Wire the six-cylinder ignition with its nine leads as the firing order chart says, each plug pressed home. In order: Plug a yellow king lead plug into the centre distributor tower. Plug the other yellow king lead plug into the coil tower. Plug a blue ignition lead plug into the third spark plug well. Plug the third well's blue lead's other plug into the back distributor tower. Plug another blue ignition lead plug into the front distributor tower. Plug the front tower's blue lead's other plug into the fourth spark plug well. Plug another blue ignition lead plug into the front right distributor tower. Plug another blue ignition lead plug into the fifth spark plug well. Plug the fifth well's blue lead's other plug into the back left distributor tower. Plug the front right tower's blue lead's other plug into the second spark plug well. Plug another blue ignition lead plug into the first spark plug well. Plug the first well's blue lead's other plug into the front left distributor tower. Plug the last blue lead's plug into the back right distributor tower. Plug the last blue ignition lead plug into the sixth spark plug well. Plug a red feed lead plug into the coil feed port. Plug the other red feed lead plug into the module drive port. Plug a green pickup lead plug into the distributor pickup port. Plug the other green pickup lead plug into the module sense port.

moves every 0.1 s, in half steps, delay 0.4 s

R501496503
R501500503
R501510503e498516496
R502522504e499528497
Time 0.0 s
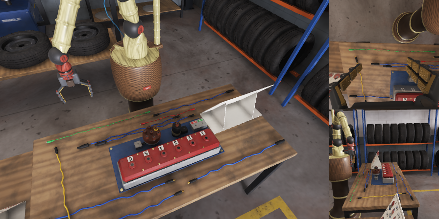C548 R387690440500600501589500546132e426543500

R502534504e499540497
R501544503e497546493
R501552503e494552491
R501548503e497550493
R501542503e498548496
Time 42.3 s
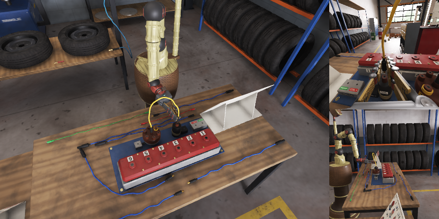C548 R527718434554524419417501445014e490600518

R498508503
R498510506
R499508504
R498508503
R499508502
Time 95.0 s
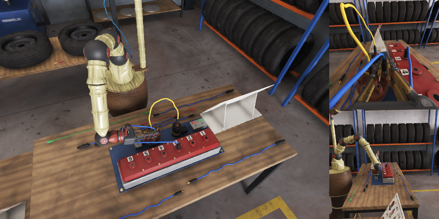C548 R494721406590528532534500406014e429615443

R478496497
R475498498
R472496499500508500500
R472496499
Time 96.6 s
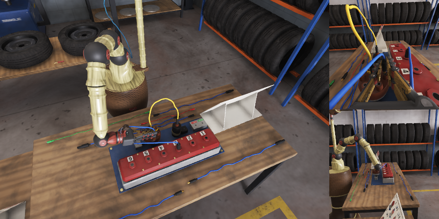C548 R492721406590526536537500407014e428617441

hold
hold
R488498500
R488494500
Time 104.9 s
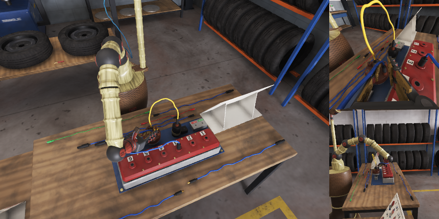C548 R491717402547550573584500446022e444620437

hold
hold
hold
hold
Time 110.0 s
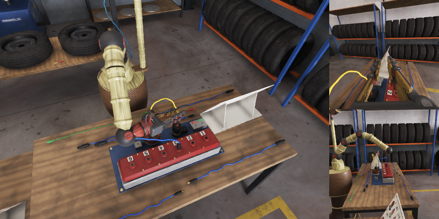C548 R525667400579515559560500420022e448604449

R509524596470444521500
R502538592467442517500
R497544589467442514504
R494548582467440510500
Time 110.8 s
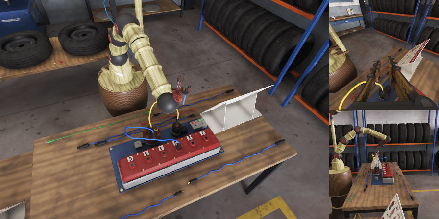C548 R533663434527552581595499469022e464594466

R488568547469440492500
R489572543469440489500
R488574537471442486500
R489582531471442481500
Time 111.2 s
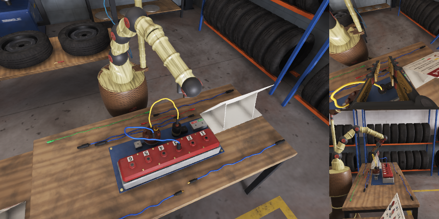C548 R533675448492570571599500511026e473591476

R490586527473442480500
R491588525475442476500
R492590523479442474500
R491586521481442471500
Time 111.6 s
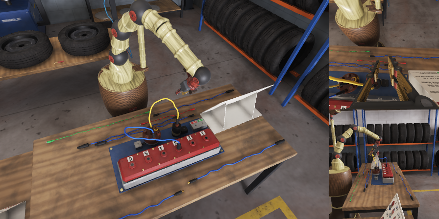C548 R531691457472584546586500552026e477588488

R492580516484442470500
R493570515487442468500
R495564511490442467500
R496554509495442468500
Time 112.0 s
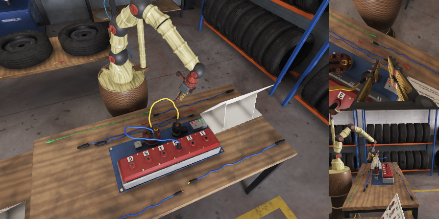C548 R529710463473594519557500582026e475585498

R496548507498444470500
R498540503500450474500
R496536502501456477500
R499538502504462479500
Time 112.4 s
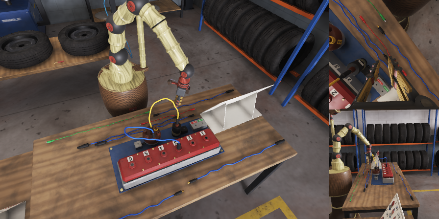C548 R528726466489599502518500598026e471584504

R496542502505466482500
R497546501504472486500
R497548501504480491500
R499546502503488492500
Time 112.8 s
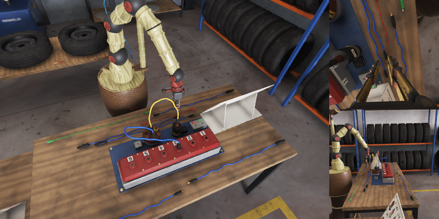C548 R528736467508600501481500598026e468585503

R499538502502494494500
R496520502
hold
R497496501
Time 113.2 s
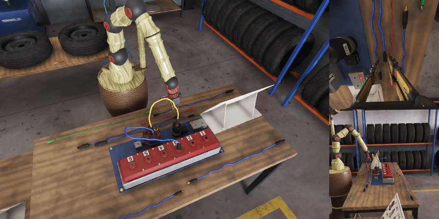C548 R528746467516598507461500592026e470590498

hold
hold
hold
hold
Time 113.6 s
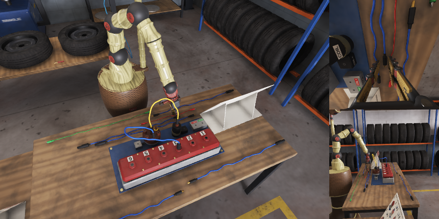C548 R528751467519598508459500591026e471594496

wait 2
R496500499
R492502497
R491506496499500502500
R491506496
R491506499
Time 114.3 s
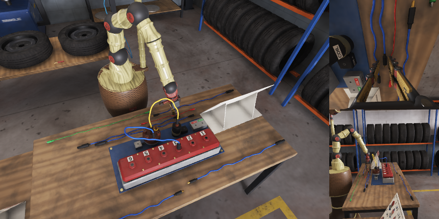C548 R528751467519598508459500591026e471594496

R491506499500502500500
R491506499
R494506498
R499506502
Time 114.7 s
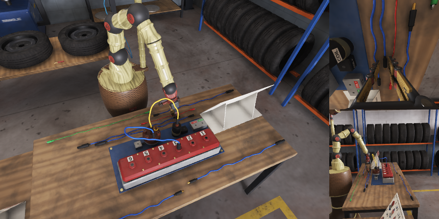C548 R527753466518598508459500591026e472595495

R502506504
R504508505
R505508503
R505506503500500500500
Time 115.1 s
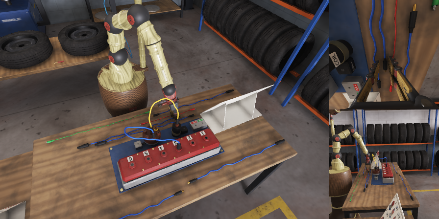C548 R526755466518598508459500591026e472596494

R503506502
R502506504
R497496501
hold
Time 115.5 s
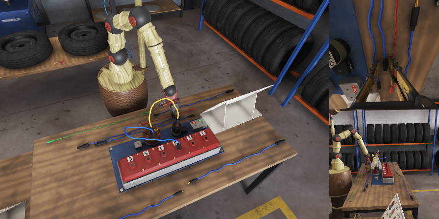C548 R527757467517598508459500591026e474597493

hold
hold
hold
hold
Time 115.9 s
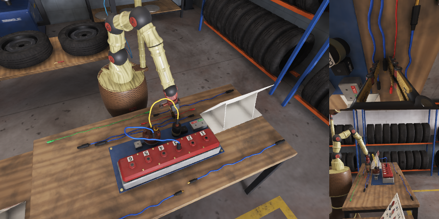C548 R528757467517598508459500591026e475598493

R496496502
R496496502500500500474
hold
hold
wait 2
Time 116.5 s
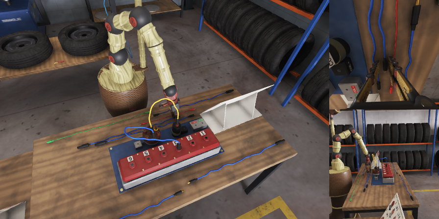C548 R528757467517598508459500591026e474598493

hold
hold
hold
hold
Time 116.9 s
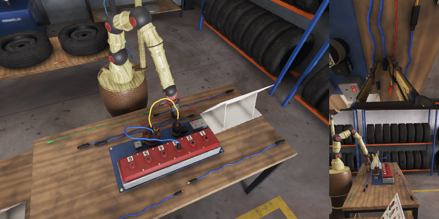C548 R527757467517598508459500591022e474598493

hold
hold
hold
R491474499498498503500
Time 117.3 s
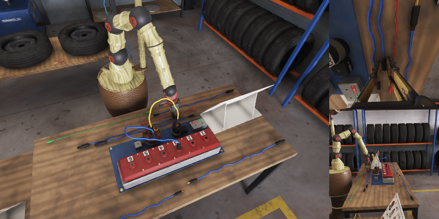C548 R527757467517598508459500591015e474598493

R482454498497496508500
R474442500492490516500
R467446503488484526500
R466454504482478536500
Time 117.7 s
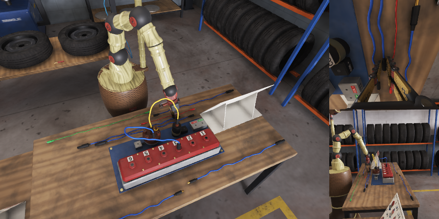C548 R527757467517598508459500591014e474598493

R465464503477474540500
R460470503471472541500
R458468502468470541500
R451466502467470540500
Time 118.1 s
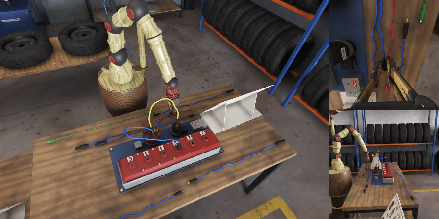C548 R522746467504600502452500588014e472590498

R442464501464468536500
R427460495465466532500
R417456489464464529500
R420458479461466527500
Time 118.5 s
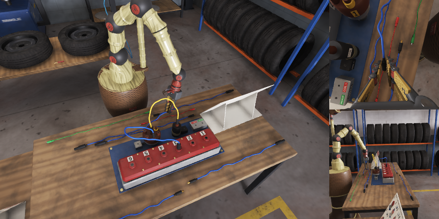C548 R515740467478596481435500576014e475588506

R431464474458468528500
R443468470455468525500
R449470469454468523500
R452470467454468520500
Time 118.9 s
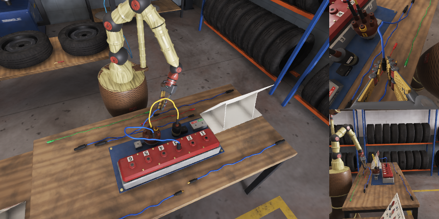C548 R500733466467581452418501557014e472586515

R454468465453468517500
R460462455451468513500
R468454443453470510500
R488446427462476507500
